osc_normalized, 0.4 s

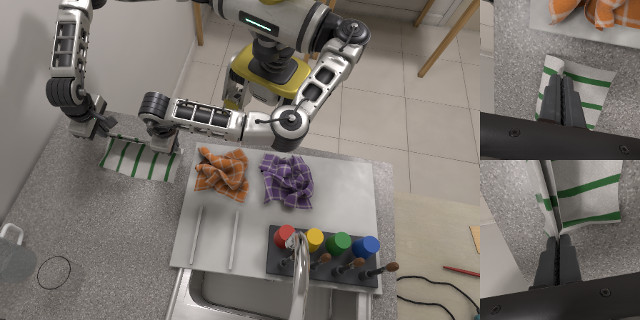R 512 -261 250, -13 -5 -99, 93 33 -14, 3. L 441 -64 251, -13 -4 -99, 93 33 -13, 2. Base. Camera 730 299 1011, -41 -22 -89, -52 85 3

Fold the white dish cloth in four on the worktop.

[0.117, 0.026, -0.117, -0.037, 0.107, -0.003, 1.00, 0.120, 0.028, -0.123, -0.040, 0.108, 0.001, 0.99, 0.000, 0.000, 0.000]
